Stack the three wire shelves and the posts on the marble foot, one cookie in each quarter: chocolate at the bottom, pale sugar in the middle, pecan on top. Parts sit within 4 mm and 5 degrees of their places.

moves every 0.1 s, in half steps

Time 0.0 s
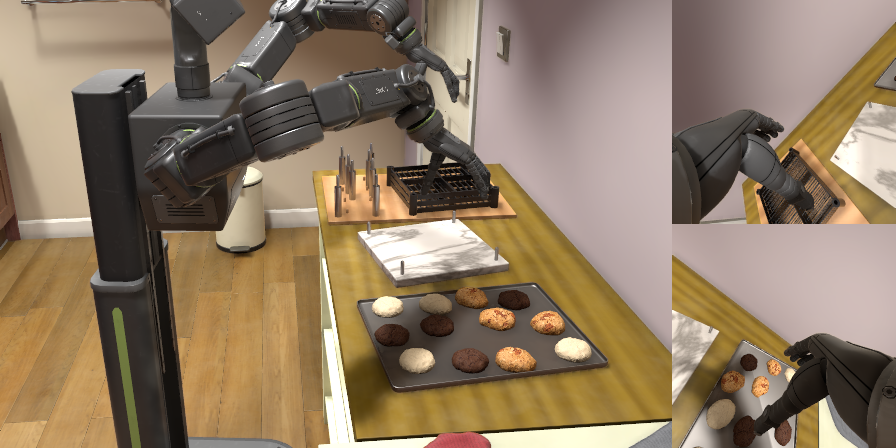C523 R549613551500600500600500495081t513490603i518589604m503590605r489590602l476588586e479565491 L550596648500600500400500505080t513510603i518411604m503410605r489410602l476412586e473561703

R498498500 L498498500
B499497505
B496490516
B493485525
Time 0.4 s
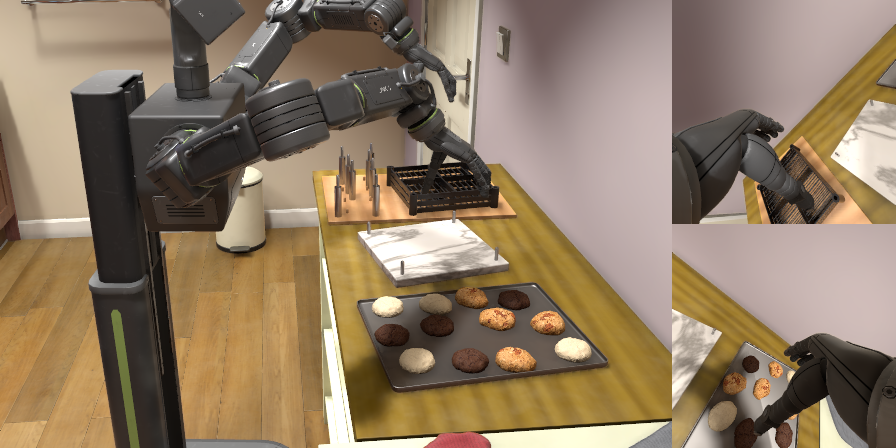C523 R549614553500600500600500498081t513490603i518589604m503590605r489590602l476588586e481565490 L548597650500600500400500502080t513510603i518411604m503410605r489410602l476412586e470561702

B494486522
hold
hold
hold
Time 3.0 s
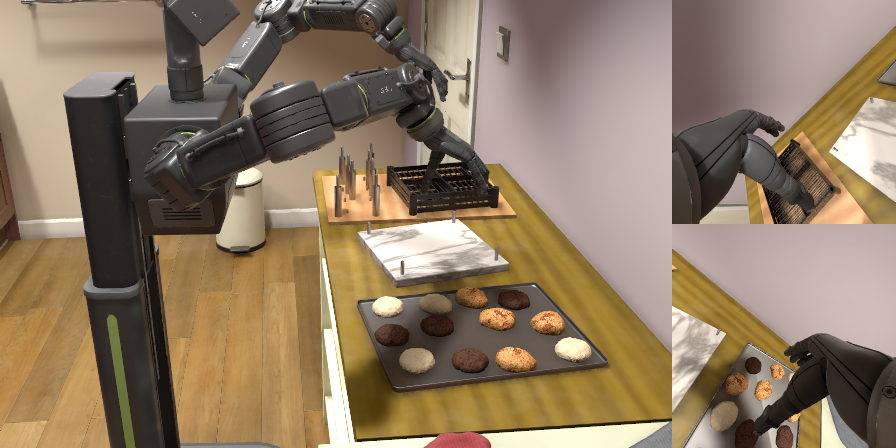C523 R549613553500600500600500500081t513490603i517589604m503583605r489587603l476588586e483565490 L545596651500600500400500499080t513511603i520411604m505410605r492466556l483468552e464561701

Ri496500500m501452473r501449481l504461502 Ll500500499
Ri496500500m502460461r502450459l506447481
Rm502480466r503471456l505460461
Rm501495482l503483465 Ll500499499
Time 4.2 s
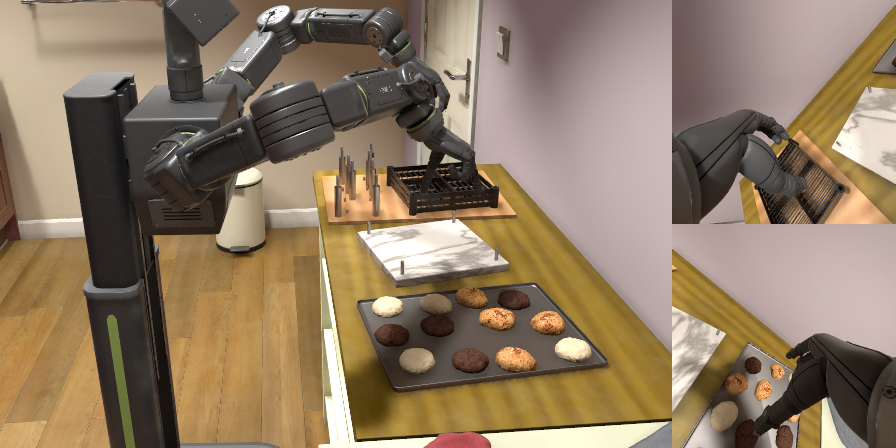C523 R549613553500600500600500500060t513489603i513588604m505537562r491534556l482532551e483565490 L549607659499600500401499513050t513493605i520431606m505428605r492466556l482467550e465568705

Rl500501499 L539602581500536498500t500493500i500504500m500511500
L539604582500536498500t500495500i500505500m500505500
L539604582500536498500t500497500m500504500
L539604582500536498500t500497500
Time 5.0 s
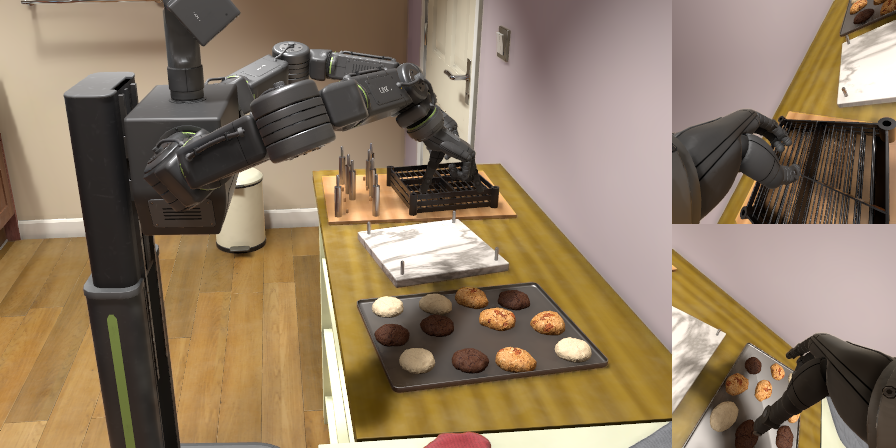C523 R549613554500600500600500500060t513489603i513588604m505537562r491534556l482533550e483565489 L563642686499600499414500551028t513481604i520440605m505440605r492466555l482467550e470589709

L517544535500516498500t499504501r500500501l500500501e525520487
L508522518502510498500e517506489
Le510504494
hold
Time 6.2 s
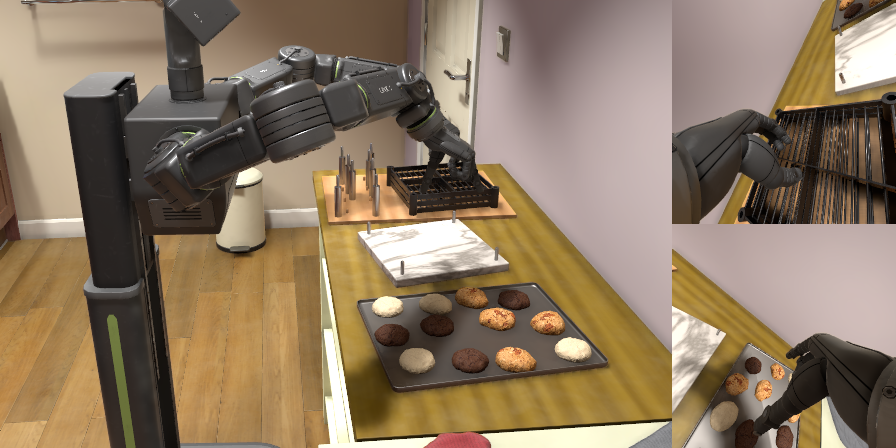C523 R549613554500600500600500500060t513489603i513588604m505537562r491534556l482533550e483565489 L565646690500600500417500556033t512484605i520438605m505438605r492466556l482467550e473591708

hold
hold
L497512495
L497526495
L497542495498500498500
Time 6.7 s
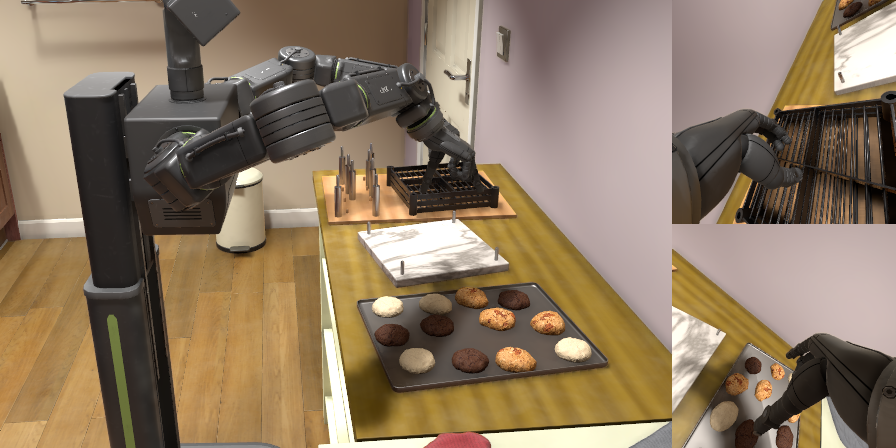C523 R549613554500600500600500500060t513489603i513588604m505537562r491534556l482533550e483565489 L564648689500600500417500556033t512484605i520438605m505438605r492466556l482467550e473592708

L497548497
L497546497
L496536499
L498520498
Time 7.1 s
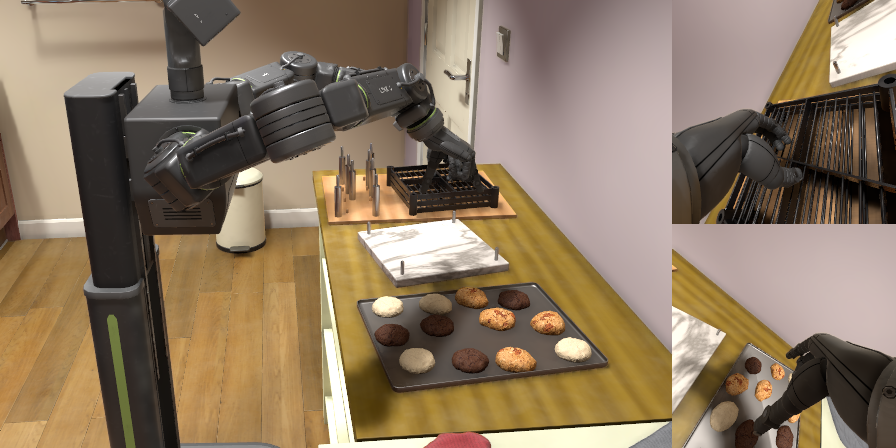C523 R549613554500600500600500500060t513489603i513588604m505537562r491534556l482533550e483565489 L564656689501600499417501556033t512484605i520438605m505438605r492466556l482467550e474595708

hold
L498500498
hold
hold
R506512499500496500500t500505501i500494501 L498498500t500493500i500505500m500505500
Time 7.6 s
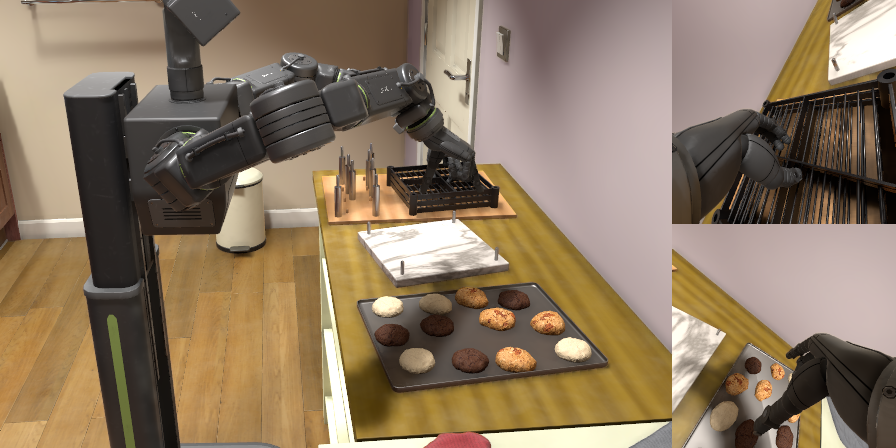C523 R549613554500600500600500501060t513490603i513587604m505537562r491534556l482533550e483565489 L564657689501600499417501556033t512484605i520438605m505438605r492466556l482467550e474596708

R516526500500492500500t500509500i500489495 L498496500
R533550499500486500500t500511496i500489493 Li500505500
R546570498500480500500t500506497i500496494 L498496498t500494500i500505500m500505500
R556588498500476500500t500505494i500500495 Li500505500m500505500
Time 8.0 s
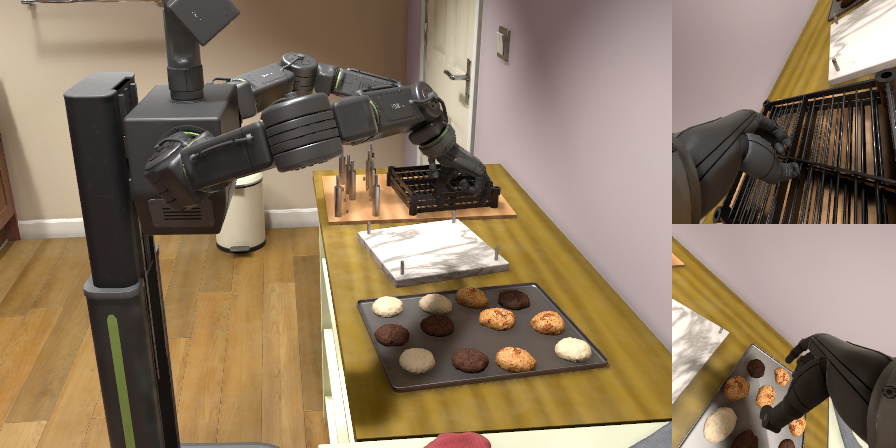C523 R555622554499600500600501509043t513501601i513576600m505537562r491534556l482533550e486569490 L564657689501600499417501556018t512475605i520444606m505444605r492466556l482467550e474596708

R562598497500472498500t500503499i500499499e538550515 Lt500495500i500506500
R566604498500472498500t500506500i500493498m500500499r500500498l500500499 Lt500495500i500506500m500505500
R568606499500470498500t500501498i499500500m500499500r500500499l501500500 Lt500494499i500506499m500505500
R568606499502470498500t500499498i500502500m500500501 Lt500499499i500501499m500503500
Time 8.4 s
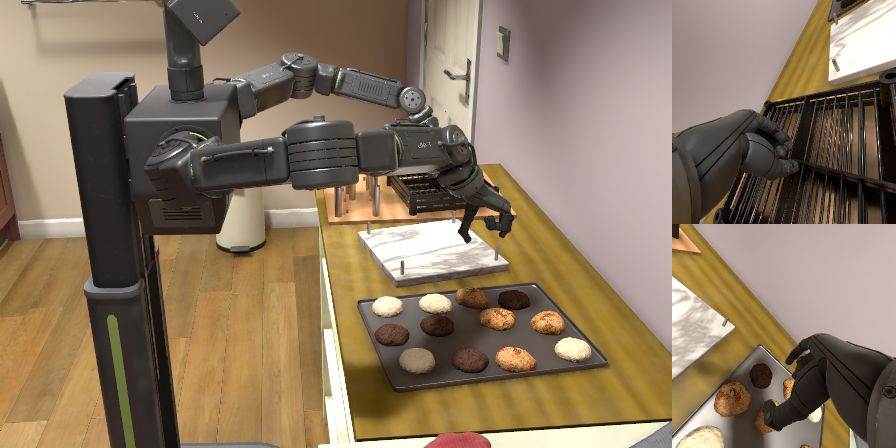C523 R566640554499600500597501526037t513505599i512573598m505536562r491534555l482533550e493578493 L564656689501600499417501556012t512473605i520449606m506449606r492466556l482467550e474596708

R568604499502470498500m500500501r500500501l500500501 Lt501493498i500504499m500501499r500500499l500500499
R564598498500472498500t499499499 Lt501487496i499506498m500503498r500500498l500500498
R558590499501476496500t500500499e536564539 Lr500500497l501500498
R545570500501480496500e529552535 Ll501500498
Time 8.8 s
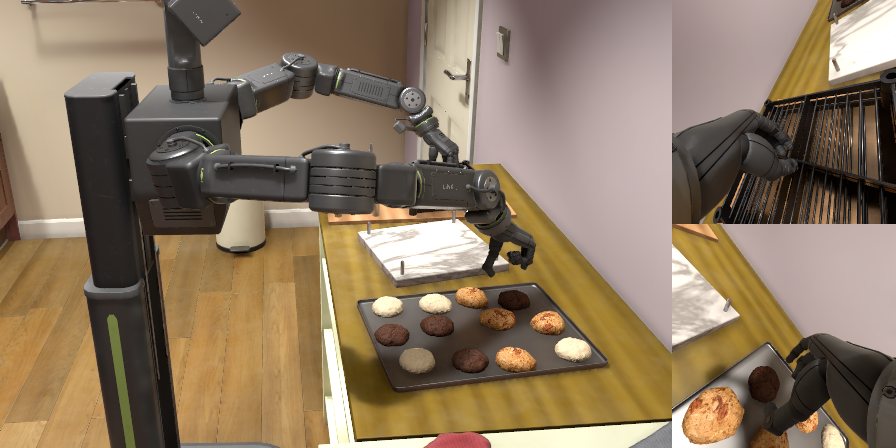C523 R577656554499600500591501541039t513504597i513575598m505537563r491534556l482533550e499590498 L565657689501600499417501556010t512472605i520449605m506449605r492466553l482467549e474596708

R533550499500486498500 L496496499t501490497r500500498l501499498
R519526498500492498500 L497484497m499504498r500500498
R506512499 L497470495r500500498l500500498
L495448487e500474498
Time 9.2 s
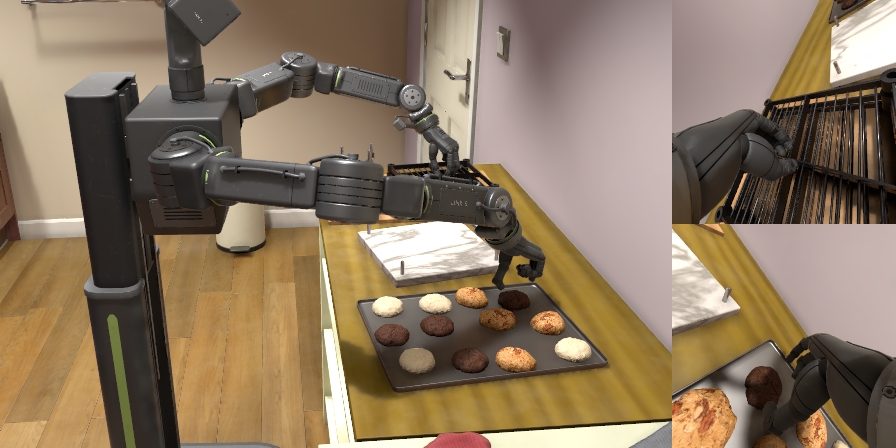C523 R581661554500600500589500545039t513504597i513575598m505537563r491534556l482533550e502595501 L564654689501600499417501556010t512472605i520449605m505449605r492466551l482466546e473595708

L493432476502498500500i499505499r500500498l500500498
L490418455
L486416435t502488496i499506498m500505498r500500498l500499498
L480422416500498500500t502486496i499507498r500499498
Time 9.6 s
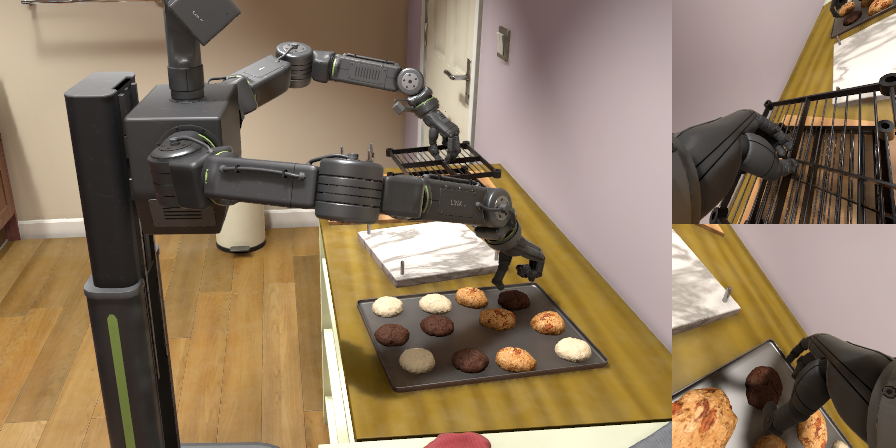C523 R581661554500600500589500545039t513504597i513575598m505537563r491534556l482533550e502595501 L563641681501600500416500555010t512472605i519449606m506449605r492466549l482466544e472589709

L479432403t502486495i499507497
L476442396500496502500m499506497l500499499e505460487
L475448392r500499499e512460482
L474458388500496502500e517458477
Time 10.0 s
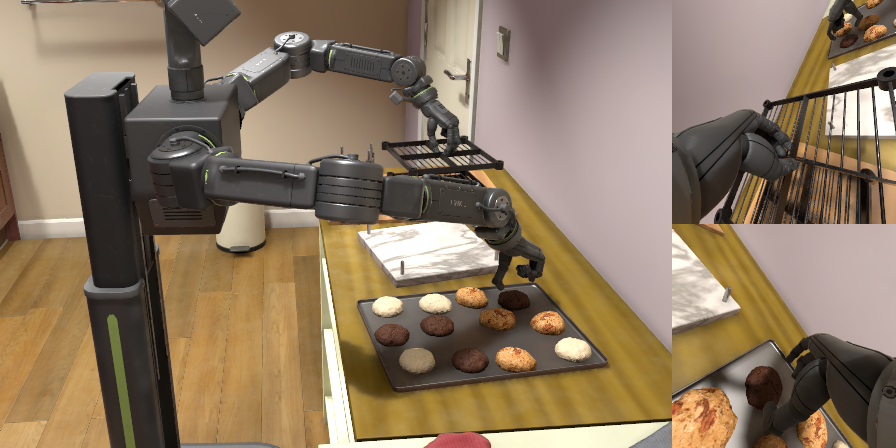C523 R581661554500600500589500545039t513504597i513575598m505537563r491534556l482533550e502595501 L559632664500600500415500553009t513471604i519449605m505449605r492465548l482465543e472583707

L474468386e523458472
L475484384500496500500
L475500384
L474518386500496500500
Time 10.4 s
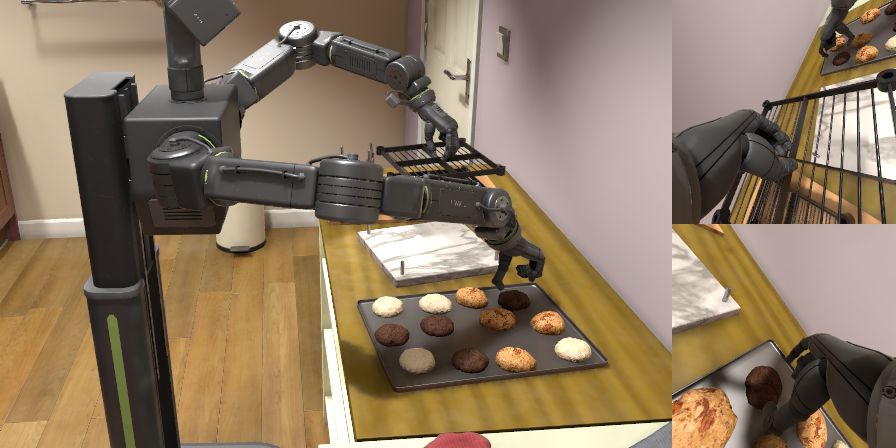C523 R581661554500600500589500545039t513504597i513575598m505537563r491534556l482533550e502595501 L556630645500600501414499551009t513471604i519449605m505449604r492465547l482465543e476576702

L475532390e548498461
L475544392498496500500e550504458
L476552394e554504451
L476554396498498500500
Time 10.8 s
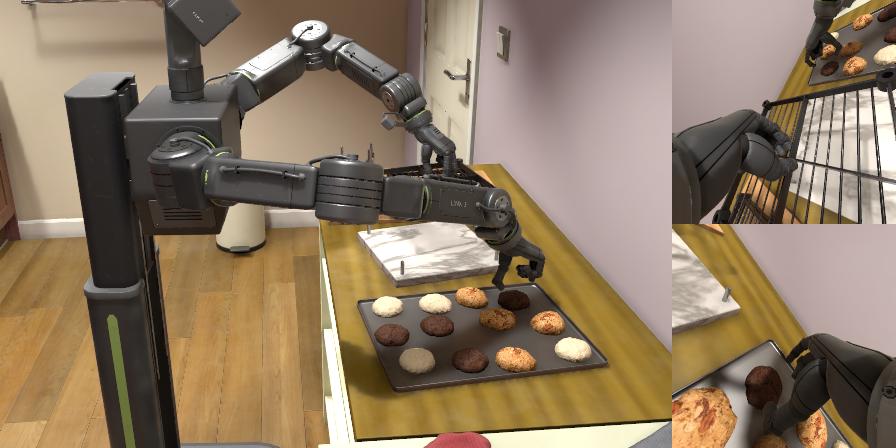C523 R581661554500600500589500545039t513504597i513575598m505537563r491534556l482533550e502595501 L552638626500600501413500550009t513471604i519449605m505449604r492465547l482465543e484575695

L477556401500498500500t500487495r499499499
L478552413
L482548426498498500500
L485540449498498500500
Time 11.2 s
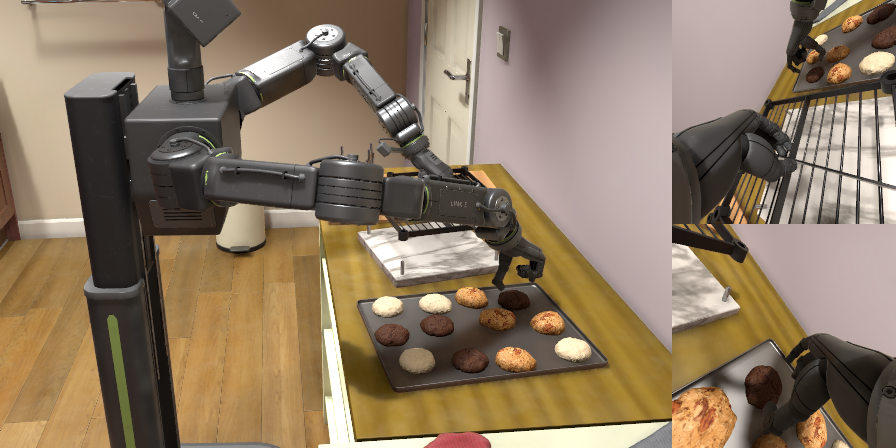C523 R581661554500600500589500545039t513504597i513575598m505537563r491534556l482533550e502595501 L549647612500600501413499549009t512471604i519450605m505449604r491464547l482465543e492577686

L490532469
L493518484
hold
hold
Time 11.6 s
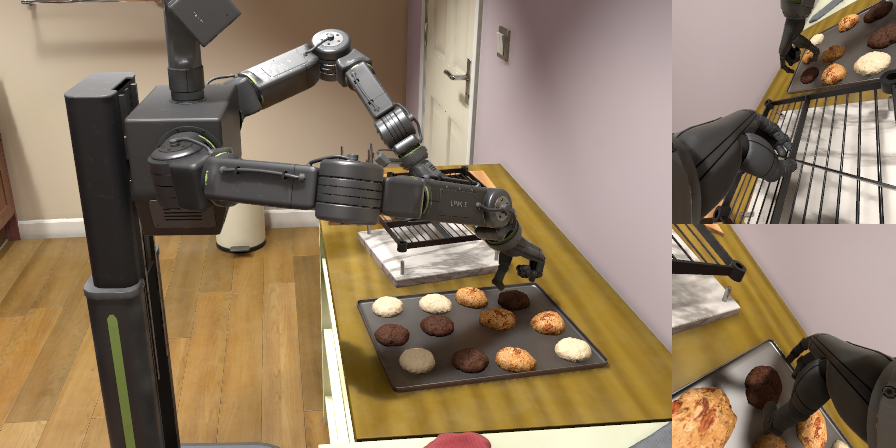C523 R581661554500600500589500545039t513504597i513575598m505537563r491534556l482533550e502595501 L548650609500600500412500548009t512471604i519450605m505449604r491464547l482465543e495579683

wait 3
L498498502
R496496501 L499498504
hold
hold
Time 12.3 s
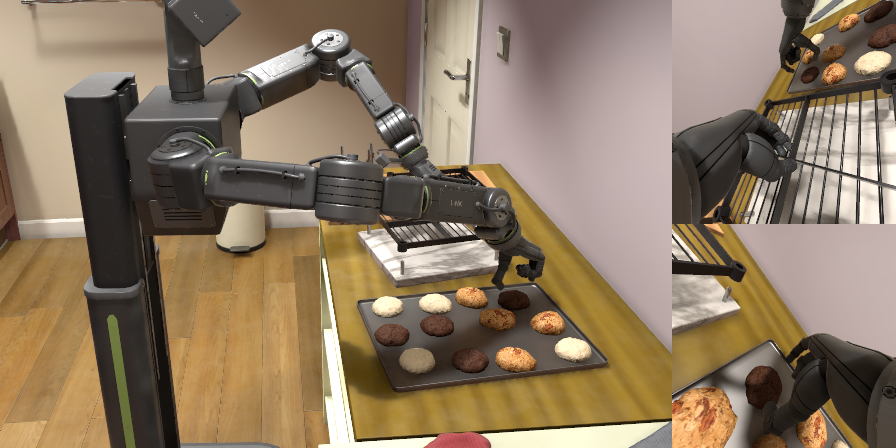C523 R581661554500600500589500545039t513504597i513575598m505537563r491534556l482533550e501595501 L549650609500600500412500548009t512471604i519450605m505449604r491464547l482465543e495579683

R496498499
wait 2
Li500506499l501500502
hold
Li500506498
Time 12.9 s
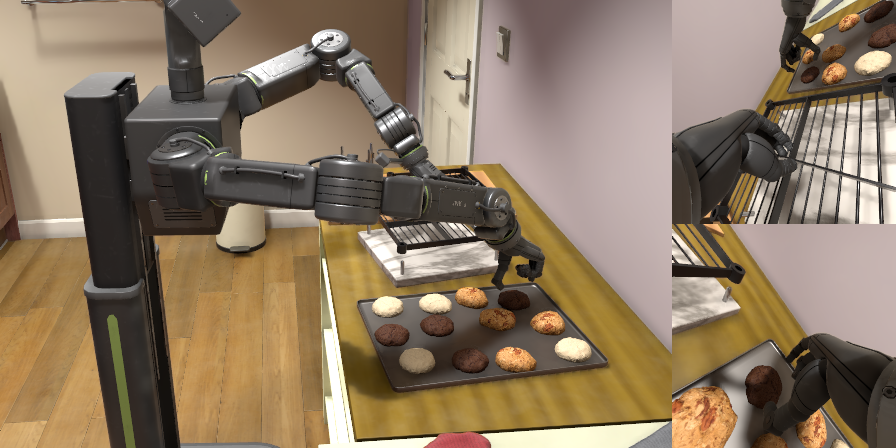C523 R580661554500600500589500545039t513504597i513575598m505537563r491534556l482533550e501595501 L549650609500600500412500548009t512471604i520450606m505449605r491464547l482465544e495579683

Ll501501501
Ll501501501
hold
hold
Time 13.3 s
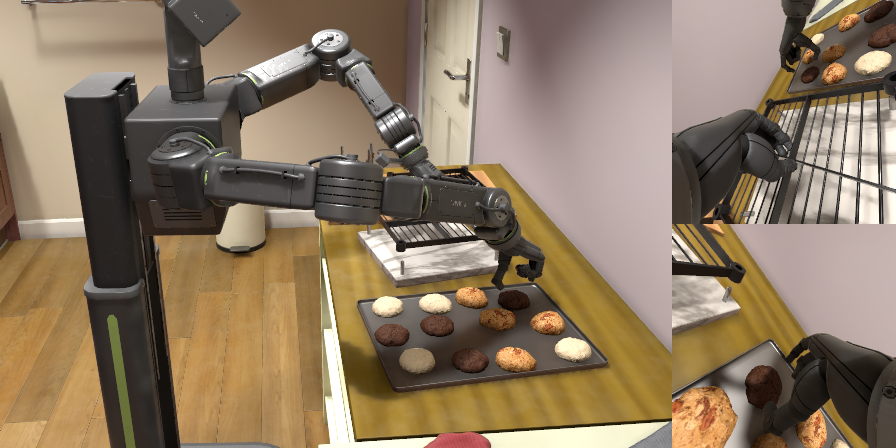C523 R580661554500600500589500545039t513504597i513575598m505537563r491534556l482533550e501595501 L549650609500600500412500548009t512471604i520450605m505449605r491464547l482466545e495579683

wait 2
L496500499498498500500
L496504499498496500500
L494512499496494499500e505506497
L494516499497492497500
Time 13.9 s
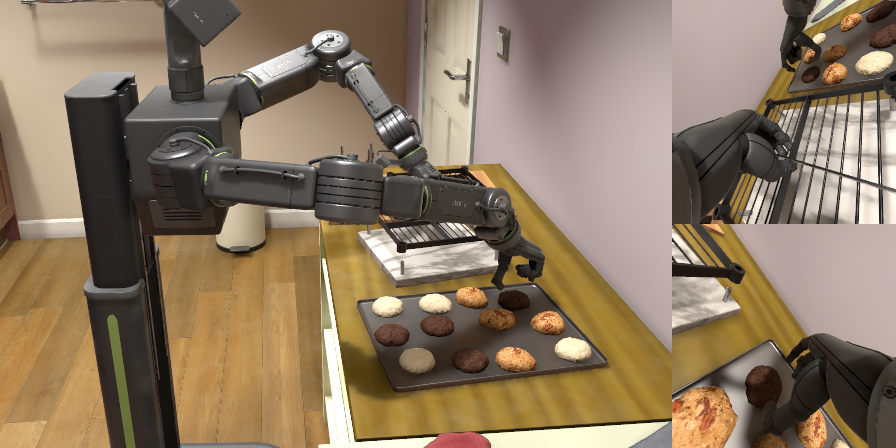C523 R580661554500600500589500545039t513504597i513575598m505537563r491534556l482533550e501595501 L548651609500600499412500547009t512471604i520450605m505449605r491464547l482466545e495580683

L494518499
L496516499
hold
L498504502
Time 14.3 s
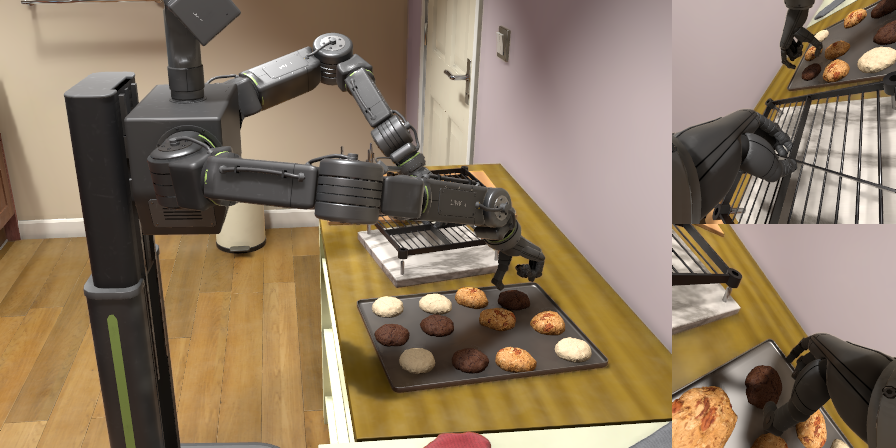C523 R580661554500600500589500545039t513504597i513575598m505537563r491534556l482533550e501594501 L548654609501600498410502544009t512471604i520450605m505449605r491464547l482466545e496581683

hold
hold
hold
R498510500t500498502i500502502 L498504500
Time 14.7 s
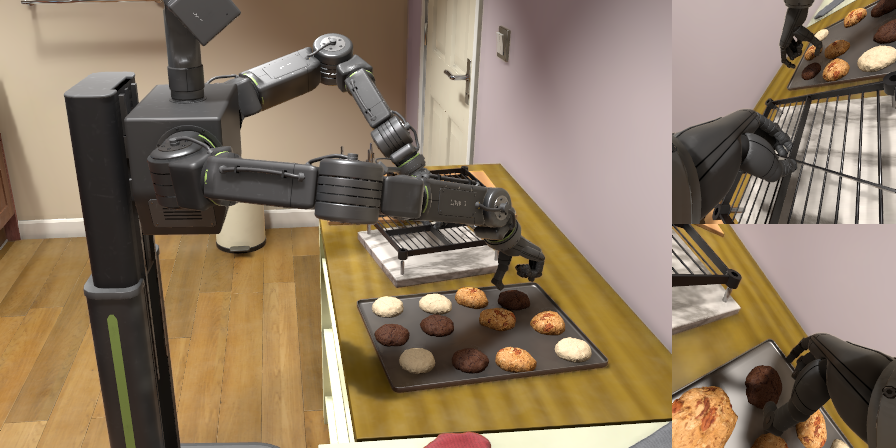C523 R580661554500600500589500545040t513504597i513575598m505537563r491534556l482533550e501594501 L548654609501600498410502544009t512471604i520450605m505449605r491464547l482466545e496582683

R498522500 L498510500
R498534500t500498502 L498516500
R498538500 L498520500
R498536500 L498526500
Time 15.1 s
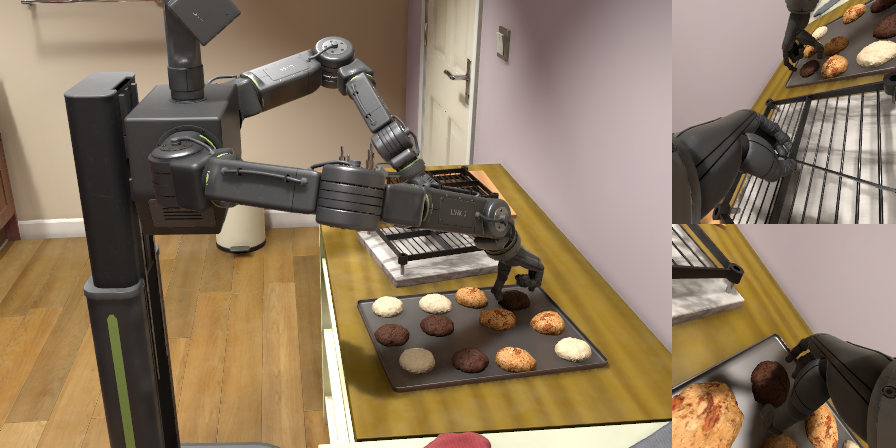C523 R581667554500600500589500545043t513501599i513577600m505537563r491534556l482533550e502597502 L548658609501600498410502544009t512471604i520450605m505449605r491464547l482466545e497583683

R496530499 L498532500
R496518501 L498530502
L496524501
L498514502
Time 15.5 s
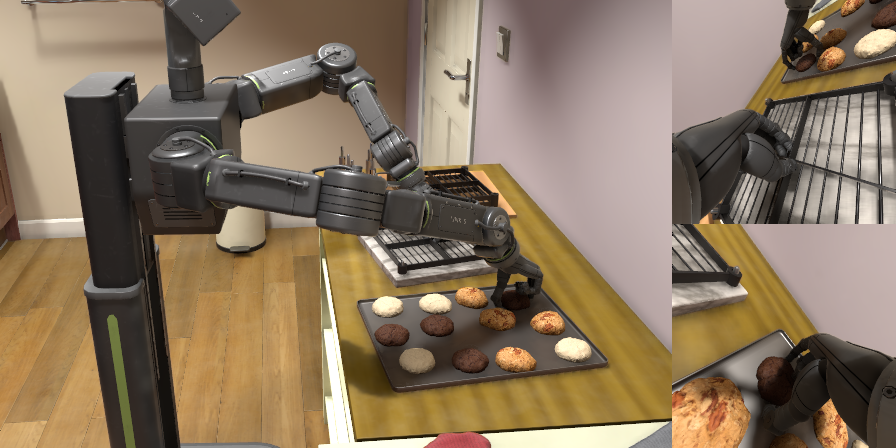C523 R580670554500600500589500545043t512501599i513577600m505537563r491534556l482533550e502599502 L548663609501600498410502544009t512471604i520450605m505449605r491464547l482466545e498587683

L498506500
hold
hold
R498498500
R498496500
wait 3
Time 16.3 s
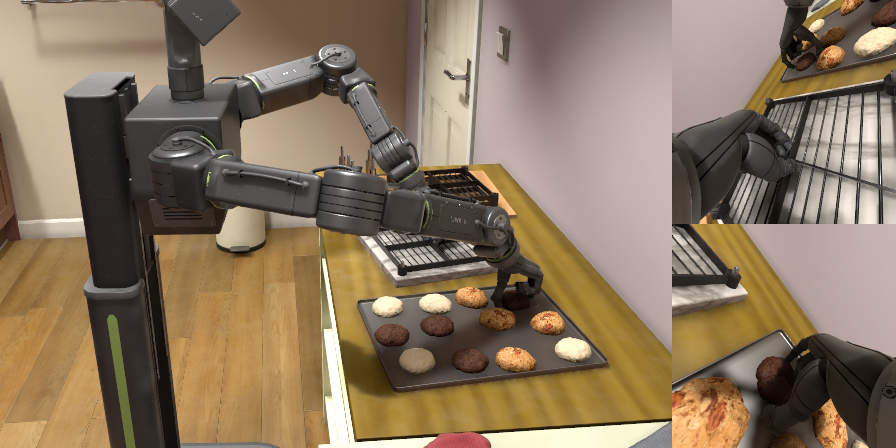C523 R581670553500600500589500545043t513501599i513577600m505537563r491534556l482533550e502599502 L548663609501600498410502544009t512471604i520450605m505449604r491464547l482466545e498588683

hold
R498502502t500505494i500495494 Lt500493498i500503499m500503499l500501501
R498508502 Lt500501500i500501500m500501500l500500501
R498510502t500505494i500496494 L498496500i500499500m500499500l500499500
R498508502t500504496i500496496 L498492500t500501500i500498500m500498500l500499500
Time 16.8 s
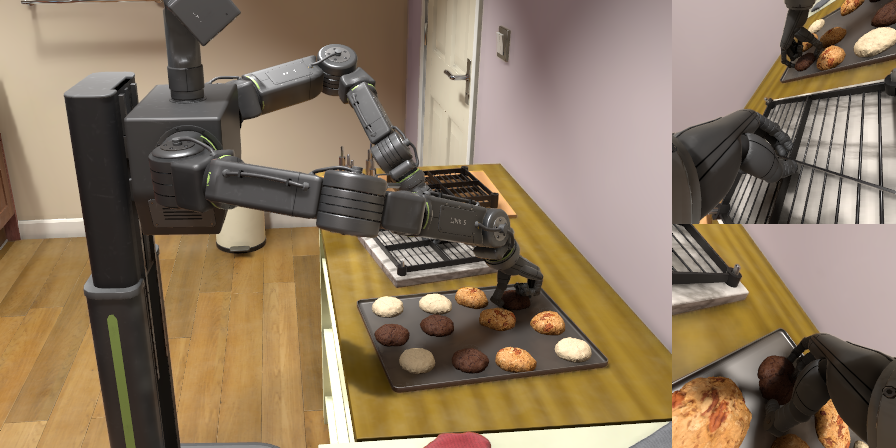C523 R581671554500600500589500545035t513506594i513572594m505537563r491534556l482533550e502600503 L548663609501600498410502544012t512473604i520449605m506448605r491464547l482466546e498588683

R496504499i500495497 L498480502t500501500i500497500m500497500
R496502499t500503499i500498501m500500499l501500499 L495464503t500502500i500497500m500497500e494474499
Rt500506499i501496501m500500498r500500498l501500498 L491440512500502500500t500507500i500494500m500494500r500500502l500500501e481456510
R496498499t500505500m500500497 L484422525t501506500m500496500r501502505
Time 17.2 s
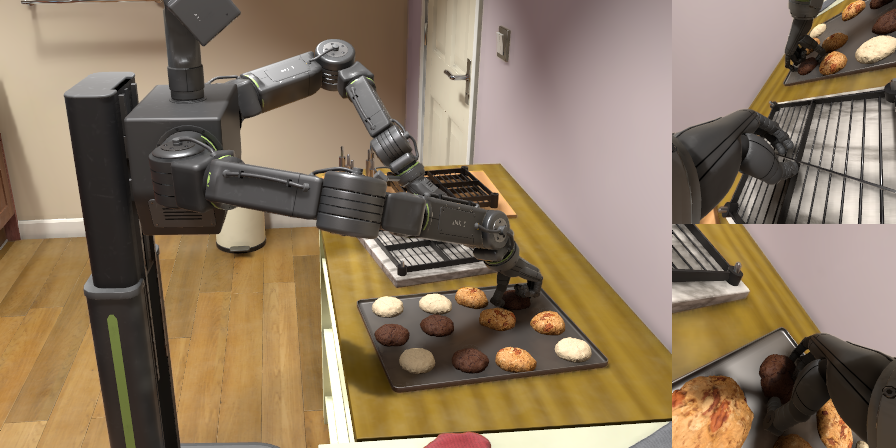C523 R581671554500600500589500545033t513508592i513571593m505537562r491534555l482533550e502600502 L548658610501600498410502545019t512476604i520445605m506444605r491464547l481465546e496584684

R498494500t500505499i501494499r500500497l500500498 L470420551502504500500r500501503l501502503
R498490502m500500497l500500498 L458428577502506500500r500502505
R497478505 L448442595r500500503l501501502
R493462515500498500500m500500497r500500498l501500498e501476504 L442452604502508502500l500500501e405514594
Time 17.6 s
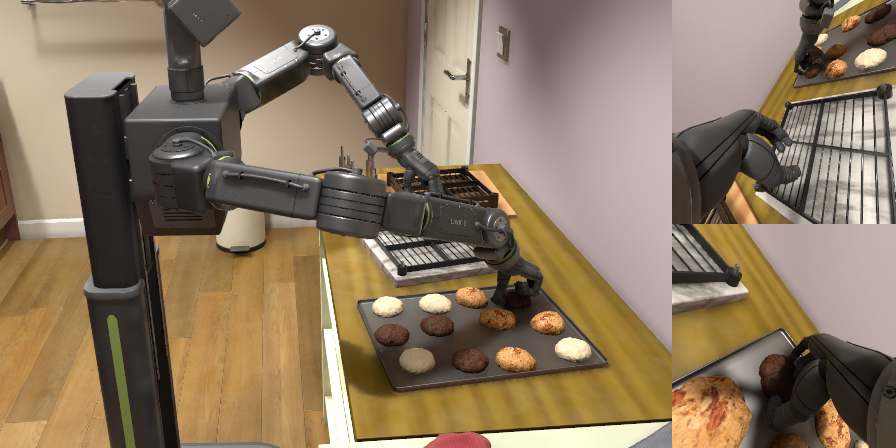C523 R581670554500600500589500545032t513509592i513571593m505537558r492533552l482533547e502600502 L542646621502600499412502547026t512480604i520442605m506442605r491466553l482467548e485577695

R486448536500494500500 L439458607502508502500r500500502l500500502e395526593
R476442560500488500500 L439462607502508502500e388536588
R468448587500484500500m500500498r500501498l500501499 L441466610502508502500e384552579
R462456604500482500500 L439474609502508502500r500500501
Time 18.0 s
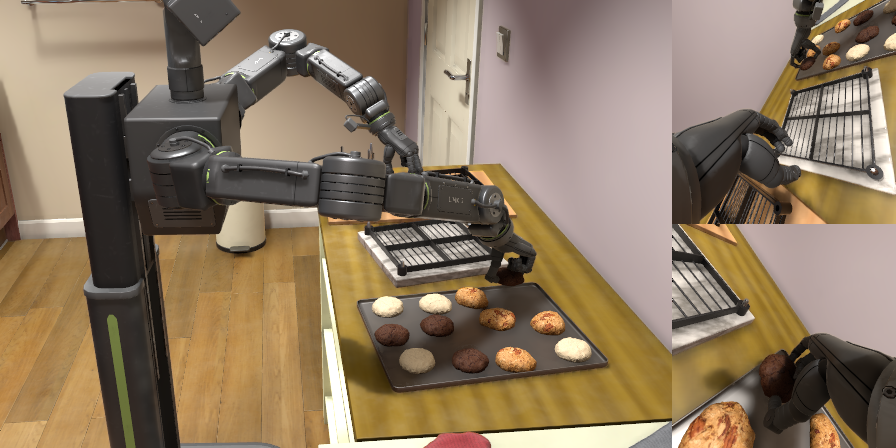C523 R578661562500600500587500550032t513509592i513571593m505537556r492534551l482533546e503594504 L533639639501600499414501551026t512480604i520442605m506442605r492466554l482467550e466583710

R458470616500480500500 L442486606502508502500
R457480619500480500500 L446496596
R456488621500480500500e522490566 L456502576502504500500
R456494621500480500500e521496570 L467506554502504500500
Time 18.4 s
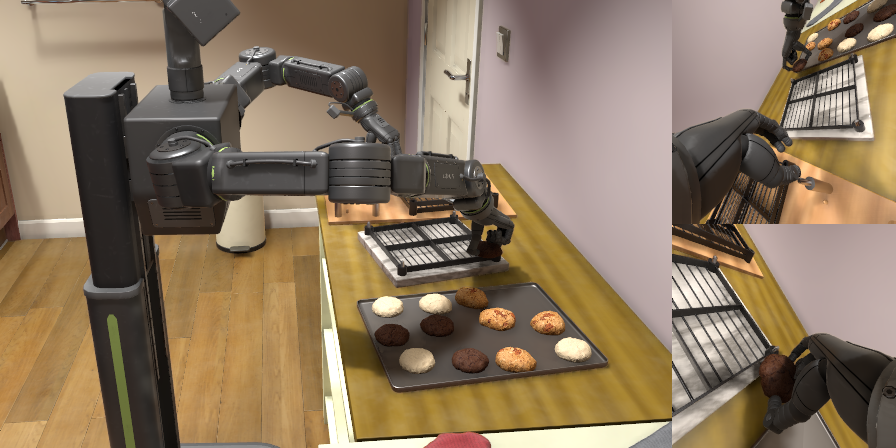C523 R571657583500600500580500560032t513509592i513571593m505537555r492534550l482534545e506591513 L524637655501600499416501554026t512480604i520442605m506442605r492466555l482467550e448594718

R456496621500480500500e518496574 L481504531
R457498619502478500500e518506576
R457500619502478500500e515504581
R457500619502480498500e512512583
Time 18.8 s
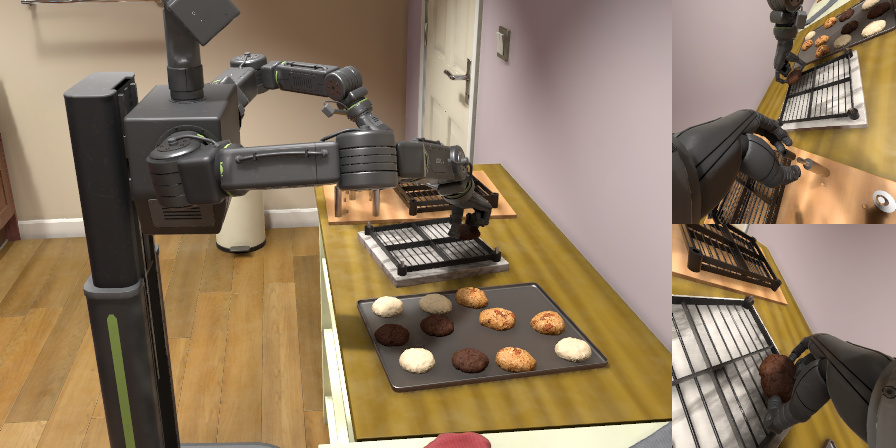C523 R564657603500600500572501569032t513509592i513571593m505537555r492534550l482534545e509591526 L522638659500600500416501555026t512480604i520442605m506442605r492466555l482467550e444597719

R458502616500480498500e508514584
R460506604500482498500e505516579
R468512579502486500500
R478514552502490500500
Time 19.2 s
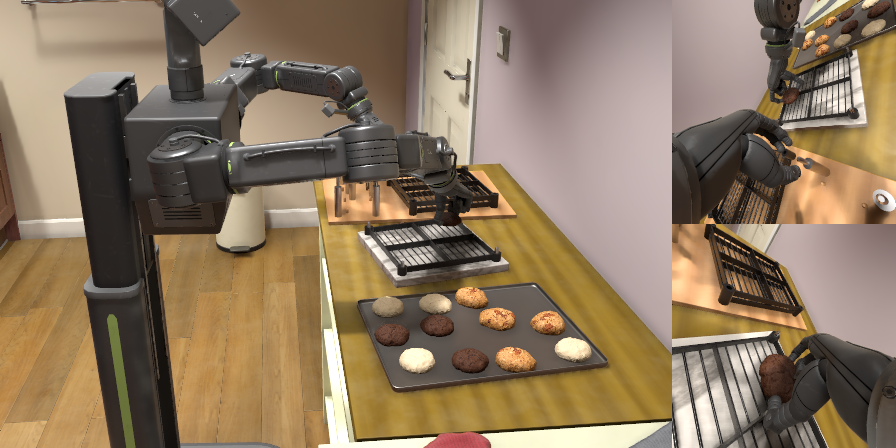C523 R558658622500600499564500577032t513509592i513571593m505537555r492534550l482534545e511593539 L522638660500600500416500555026t512480604i520442605m506442605r492466555l482467550e444597719

R488512526
hold
hold
hold
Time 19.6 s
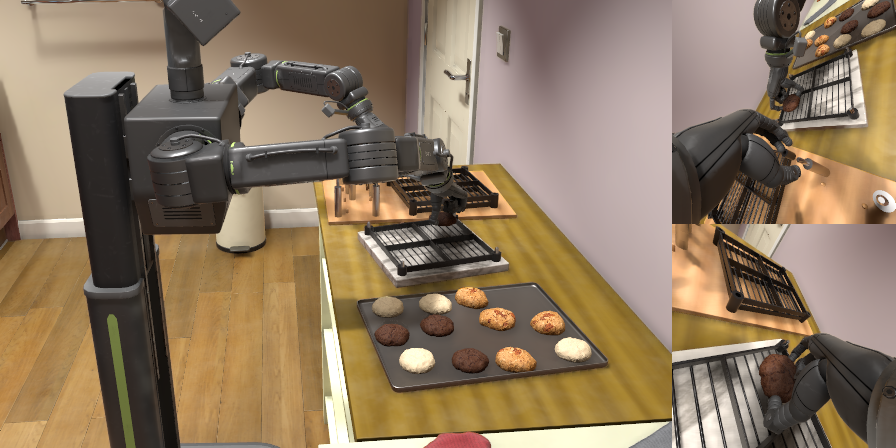C523 R557660625500600500563500578032t513509592i513571593m505537555r492534550l482534545e511595542 L522638659500600500416500555026t512480604i520442605m506442605r492466555l482467550e444597719

hold
hold
R499498496
L499498496
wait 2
